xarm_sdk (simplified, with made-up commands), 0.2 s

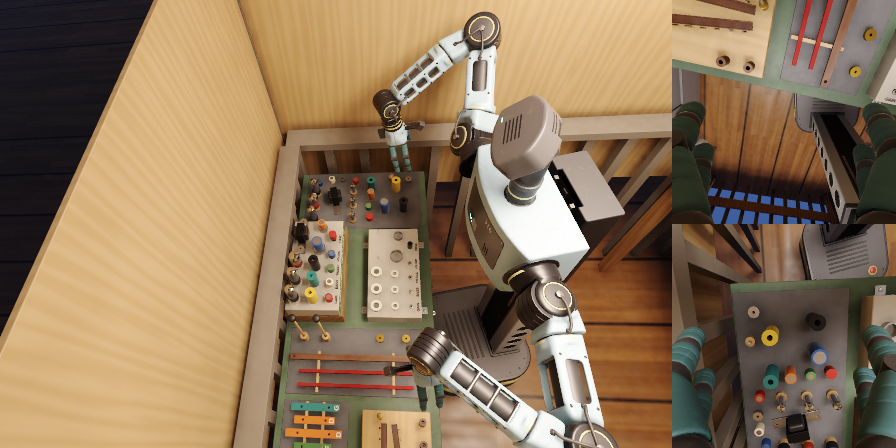R 222 -405 1069, -22 6 -97, 24 97 0, 112, tips 19 -66 131, 19 66 131, -19 66 131, -19 -66 131. L 343 299 1119, 0 0 -100, 0 -100 0, 112, tips 19 66 131, 19 -66 131, -19 -66 131, -19 66 131. Base. Camera 455 496 2176, 2 -52 -85, -98 16 -12
right.set_servo_cartesian([221.9, -405.5, 1069.3, 179.9, -13.1, 165.9])
right.set_gripper_position(850)
right.move_thumb(18.6, -65.9, 131.2)
right.move_index(18.6, 65.7, 131.2)
right.move_middle(-18.6, 65.7, 131.2)
right.move_ring(-18.6, -65.7, 131.2)
left.set_servo_cartesian([343.1, 298.8, 1119.2, -179.9, 0.2, 0.0])
left.set_gripper_position(850)
left.move_thumb(18.6, 66.1, 131.0)
left.move_index(18.6, -66.1, 131.0)
left.move_middle(-18.6, -66.1, 131.0)
left.move_ring(-18.6, 66.1, 131.0)
base.move(0.0, 0.0, 0.0)

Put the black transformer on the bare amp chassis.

right.set_servo_cartesian([220.3, -405.2, 1069.8, 179.9, -12.9, 165.9])
left.set_servo_cartesian([341.5, 299.1, 1119.7, -179.9, 0.1, 0.0])
base.move(22.7, -3.2, 1.8)
